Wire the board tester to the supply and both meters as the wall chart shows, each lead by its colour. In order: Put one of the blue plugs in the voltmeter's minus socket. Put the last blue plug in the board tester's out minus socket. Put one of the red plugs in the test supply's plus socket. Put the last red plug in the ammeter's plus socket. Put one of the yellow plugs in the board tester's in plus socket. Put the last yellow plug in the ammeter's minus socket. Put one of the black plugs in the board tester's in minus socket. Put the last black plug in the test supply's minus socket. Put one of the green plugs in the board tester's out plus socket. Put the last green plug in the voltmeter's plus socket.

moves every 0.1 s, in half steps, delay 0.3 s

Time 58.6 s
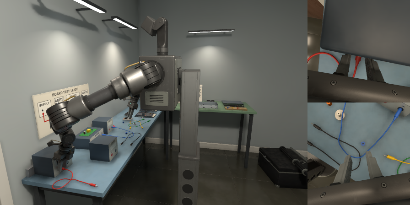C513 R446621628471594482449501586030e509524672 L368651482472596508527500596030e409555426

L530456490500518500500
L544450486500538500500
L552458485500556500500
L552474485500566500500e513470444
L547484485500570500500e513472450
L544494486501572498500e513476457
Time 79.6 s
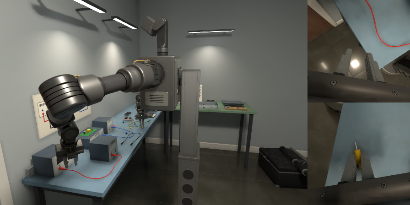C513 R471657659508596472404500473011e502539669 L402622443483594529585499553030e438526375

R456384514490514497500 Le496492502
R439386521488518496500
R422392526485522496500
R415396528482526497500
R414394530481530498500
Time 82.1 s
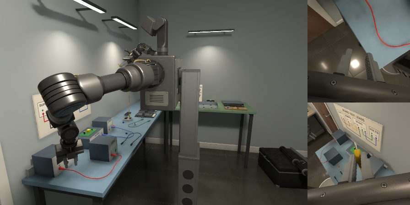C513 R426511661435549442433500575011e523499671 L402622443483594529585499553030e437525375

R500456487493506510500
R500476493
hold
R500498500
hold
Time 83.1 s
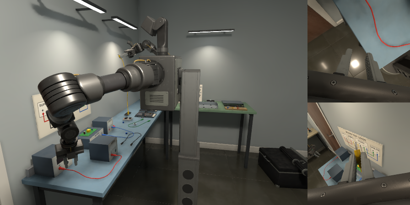C513 R427494656426536443439500579011e529503672 L402622443483594529585499553030e437525375

hold
hold
hold
hold
hold
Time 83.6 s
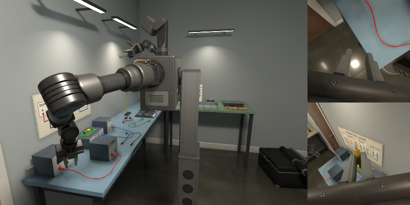C513 R427494656426536443439500579011e529502672 L402622443483594529585499553030e437525375

hold
hold
hold
hold
hold
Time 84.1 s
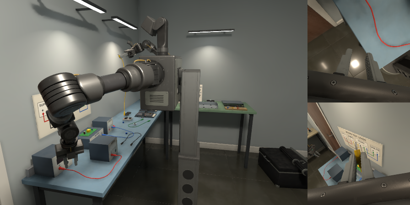C513 R427494656426536443439500579011e529502672 L402622443483594529585499553030e437525375

hold
hold
hold
hold
hold
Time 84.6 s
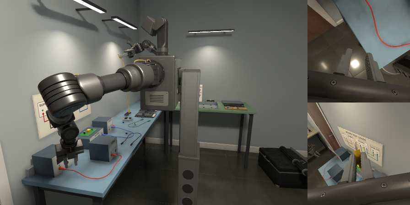C513 R427494656426536443439500579011e529502672 L402622443483594529585499553030e437525375

hold
hold
hold
hold
hold
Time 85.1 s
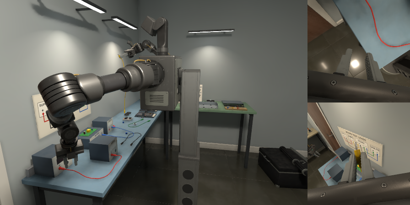C513 R427494656426536443439500579011e529502672 L402622443483594529585499553030e437525375

hold
hold
hold
hold
hold
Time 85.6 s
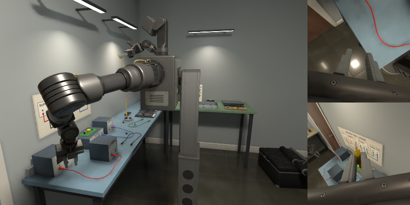C513 R427494656426536443439500579011e529502672 L402622443483594529585499553030e437525375

hold
hold
hold
hold
R496498469500494500500
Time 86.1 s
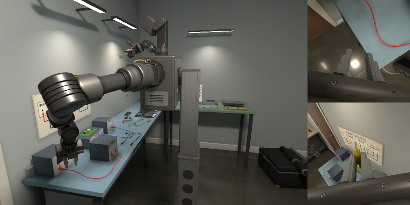C513 R427494656426536443439500579011e529502672 L402622443483594529585499553030e437525375

R490498434499488502500
R483496398499480502500
R478494377499476502500
R478494362500474500500e471484498
R479494360499472502500e465478496
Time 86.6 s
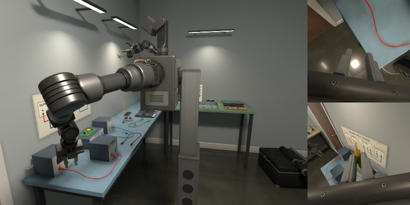C513 R426494648429536440435500576011e529503672 L402622443483594529585499553030e437525375

R479494360499472502500
R479494360499472502500
R478494362499472502500
R478494359497472500500
R478494359497472500500e416468478
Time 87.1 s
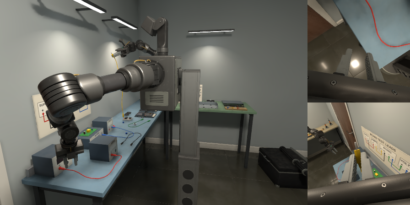C513 R420493615444535425420500560011e521499671 L402622443483594529585499553030e437525375

R476492360499472502500e410468473
R478492362499472502500e404464464
R478492362499472502500
R479494363497472500500
R478494364497474500500
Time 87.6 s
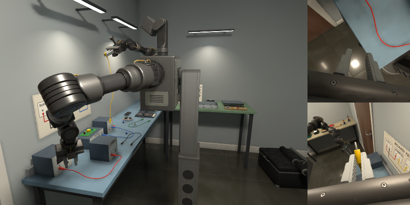C513 R415491580464535414408500539011e501491667 L402622443483594529585499553030e437525375

R479494363497474500500e394478428
R479494363499474502500e397476418
R479494363499472502500e398480409
R479494363499474502500e400486400
R480494366497474500500e408490394
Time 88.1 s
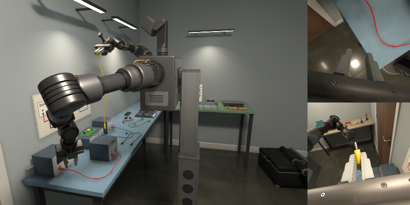C513 R409490543487533407401500514011e469484649 L402622443483594529585499553030e437525375

R480494366497474500500e414492383
R480494366497474500500e421494373
R480498366500474500500
R481516371500482500500
R482542383
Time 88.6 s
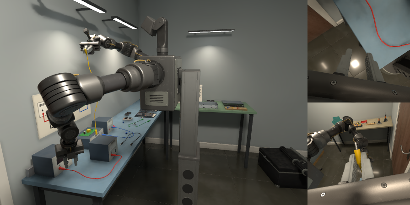C513 R404489509510532406401500490011e447481621 L402622443483594529585499553030e437525375

R488580420504512501500
R493614460506530502500e489532501
R499632494507542500500e498536536
R501640508507548500500e496542538
R501640511508548499500e494544528
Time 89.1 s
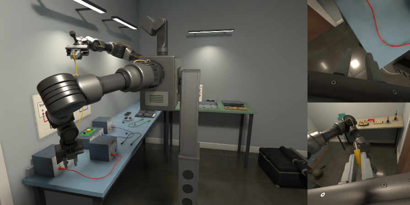C513 R400503483510535407401500489011e437485601 L402622443483594529585499553030e437525375

R502644507510548500500e490548513
R501642506510546497500e485556496
R501638506510546497500e482560484
R501638516508548496500e481564475
R500638526510548497500e482570471
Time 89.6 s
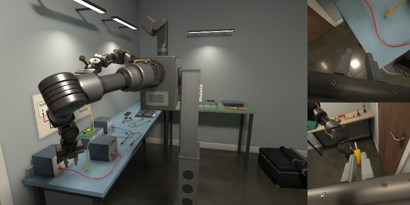C513 R401534485477540411403500525011e435495606 L402622443483594529585499553030e437525375

R496630548512546494500e487562480
R492620572515544491500e495548496
R488600597515538487500e504526521
R486588616517534485500e509516537
R483580623515532484500e511510544
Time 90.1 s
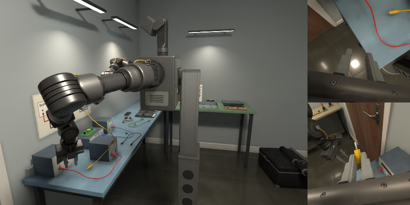C513 R400571493445550433423500563011e431513601 L402622443483594529585499553030e437525375

R485578625515532484500e513510543
R485578625515532481500e514508541
R486578623513532480500e514510541
R489578623511534479500e515516539
R493578621508534476500e519522540
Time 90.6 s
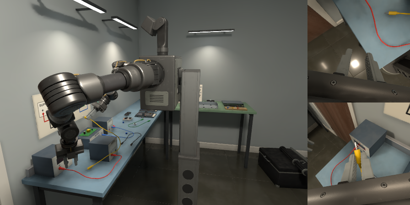C513 R396591523438565457443500582011e434517612 L402622443483594529585499553030e437524375

R501578610498540466500e518524539
R512576593486546459500e519528540
R523564566473548456500e525532540
R528558542463544456500e532540550
R530570526455540460500e542564553
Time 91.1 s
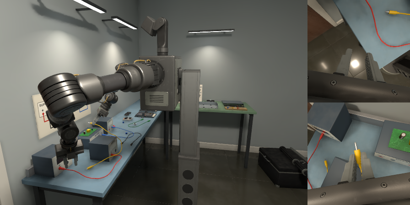C513 R395609549444580476469507595011e438521620 L402622443483594529585499553030e437525375

R528588516454534467500
R519602512463524479500
R510604507476512492500e534588511
R503598502487504497500
R498582499494500501500
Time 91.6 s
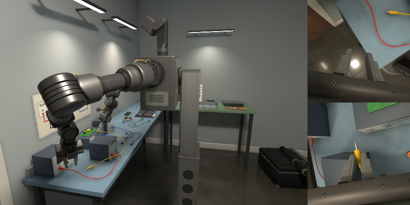C513 R402630558464586463513544589011e449539634 L402622443483594529585499553030e437525375

R497562498496500502500
R498542499
R500524500
hold
hold
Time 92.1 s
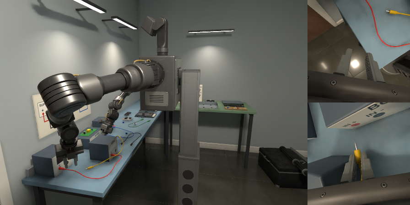C513 R402649558464583458515550585011e453554631 L402622443483594529585499553030e437525375

hold
hold
hold
R490500503
R482500504
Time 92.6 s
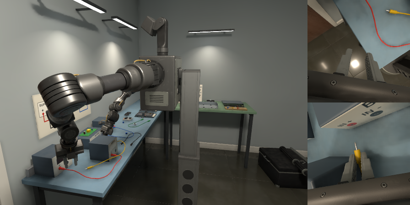C513 R402651558464583458515550586011e453555631 L402622443483594529585499553030e437525375

R476502504
R476502502
R475502503e488496486
R475502503e488496486
R478500506e490496490
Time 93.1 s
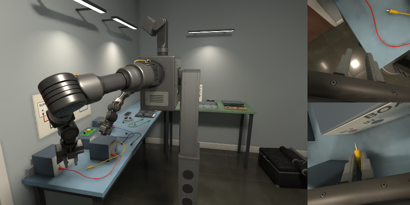C513 R398651559464583458515550585011e452555630 L402622443483594529585499553030e437525375

R482500504e493498492
R484500505e495498494
R488500503e495498494
hold
hold
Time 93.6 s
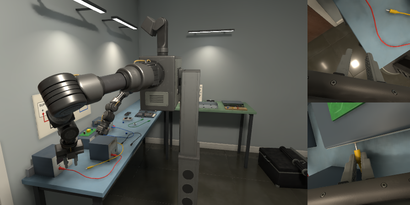C513 R393651560464583458515550586011e450554627 L402622443483594529585499553030e437525375

R496500499
hold
hold
R493498500
R487498500
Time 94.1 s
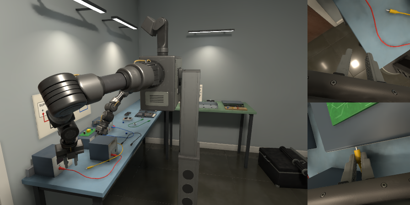C513 R391651560464583458515550586011e449554626 L402622443483594529585499553030e437525375

R483498502
R480498503
R478498503
R475498503
R474498505
R472498504
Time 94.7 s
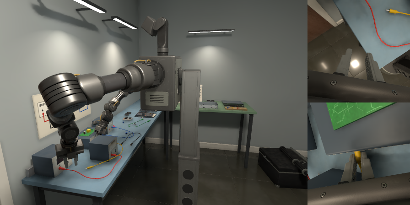C513 R390651560465584458515550586011e448554625 L402622443483594529585499553030e437525375

R472496506
R473496509
R475494509
R477494510
hold
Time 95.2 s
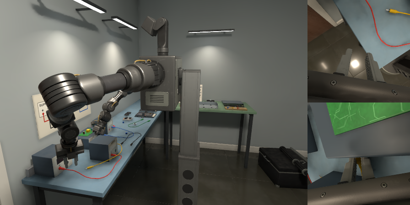C513 R387651560466584457515550585011e447554623 L402622443483594529585499553030e438525375

hold
hold
R490494507
R495496504
R498498503
R499498502501502506519
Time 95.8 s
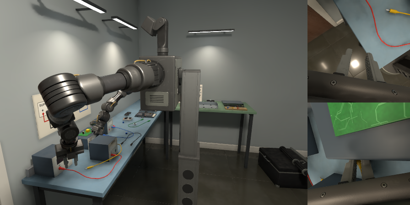C513 R385652560466584457515550585011e447554621 L402622443483594529585499553030e438525375

R500498500
hold
hold
hold
hold
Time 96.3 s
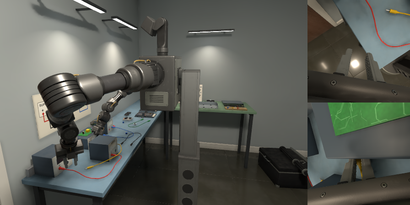C513 R385651560464583458515550585026e447555622 L402622443483594529585499553030e437525375

R502496501
R508478499503500500500
R515454497510500497500e489456511
R519430495524500496500e470426500
R519416495538500494500e452408473
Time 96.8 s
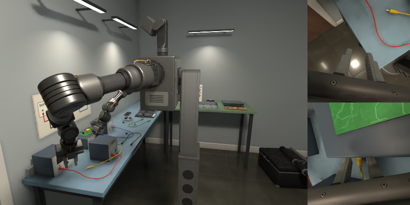C513 R386650560463583459515549586030e448554623 L402622443483594529585499553030e437525375

R516418495545500491500
R510424497545500491500e450424434
R506438499542500492500e460450431
R504448501536500492500
R504462501528500494500
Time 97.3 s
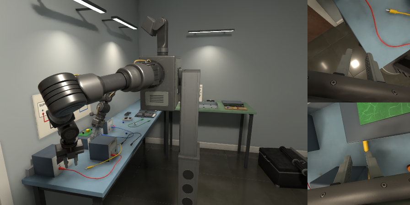C513 R390633559467592481517526595030e440538620 L402622443483594529585499553030e437525375

R504470501521500496500
R503484500
hold
hold
hold
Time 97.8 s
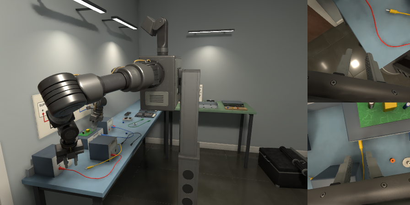C513 R391623559471596504517501599030e433527605 L402622443483594529585499553030e437525375

B499500500
B493500500
B481500500
B466500501
B453500502
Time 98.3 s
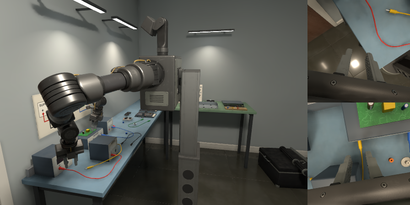C513 R391623559472596505517500599030e433527605 L402622443483594529585499553030e438525375

B445500502
B440500502
R502498501 B437500502
B440500503
B446500502
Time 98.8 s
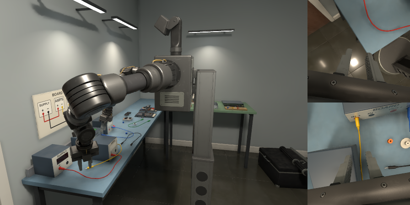C513 R412622553471596504517500599030e451527600 L424622438483594529585499553030e456525370

B455500502
B466500501
B480500501
hold
hold
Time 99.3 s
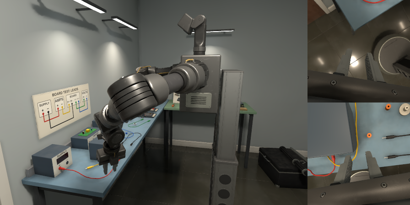C513 R440622546471596504516500599030e479527593 L453621430482594529584500554030e486525363

hold
hold
hold
hold
hold
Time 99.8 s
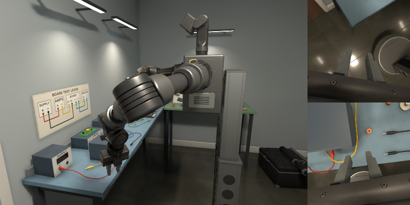C513 R442623545472596504516500599030e484527591 L454622430483594529584499554030e491525362

hold
L481508521500488497500
L467514543500476497500
L450522568500462497500
L439528582500454497500
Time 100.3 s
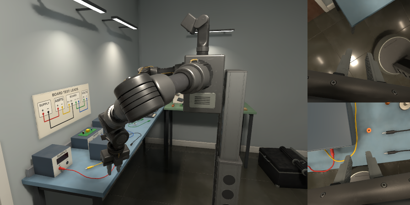C513 R442622545471596504516500599030e484527591 L455622430483594528584499554030e491525362

L431532593501448496500
L427532595501446496500e413526612
L428532593502446494500e424528618
L428532593502446497500e436530620
L430532595502446497500e446536625
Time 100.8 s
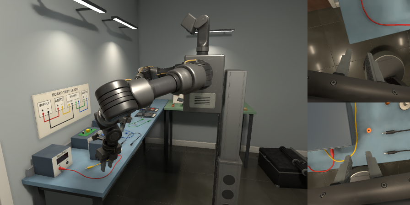C513 R443622545471596504516500599030e484527592 L441628448477595521559496580030e474530379

L431532593502446497500e457536628
L430532595504446495500e467538631
L432532591502448497500e478538630
L437528585504452498500e488534624
L444526576503456500500e499538616
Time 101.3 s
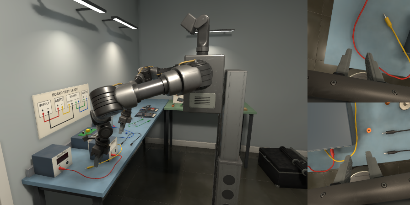C513 R443622545471596504516500599030e484527591 L421638473473596510512493599030e457540415

L452520562503462500500e509544596
L461518551503470500500e515546582
L469514537503478500500e516532565
L476510527502484501500e512522553
L487506513502490501500
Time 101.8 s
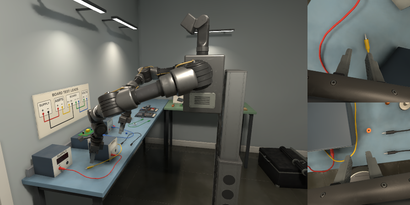C513 R443622545471596504516500599030e484527591 L408643490473596504479490597030e456548439

L496502505
hold
hold
hold
L499516502492508501500
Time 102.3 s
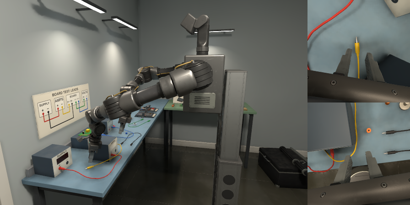C513 R443622545471596504516500599030e484527591 L405645495472596502469489594030e458553450

L498530503486514502500
L498542506484516501500
L496542502486514502500
L496540502490510500500
L496532499494506501500
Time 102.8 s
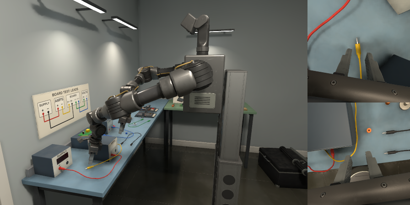C513 R443622545471596504516500599030e484527592 L404650496472596497476496597030e460555457

L496522499
L496516499
L498508499499500502500
hold
hold
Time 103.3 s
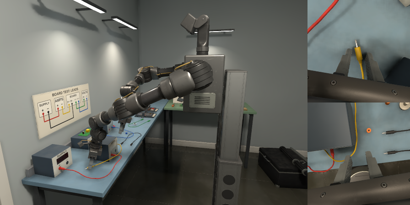C513 R443622545471596504516500599030e484527592 L403657496472596494481500598030e465559467

hold
L500500500500500500470
hold
hold
hold
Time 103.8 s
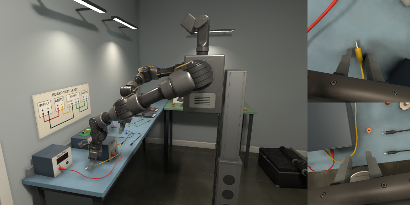C513 R443622545471596504516500599030e484527592 L403658495471595494481501598030e466560469

hold
hold
R482496497501484506495 L502472501500502500500
R465492493501468508488 L506442502500506503500
R449488488500454513500 L513416503501516506500
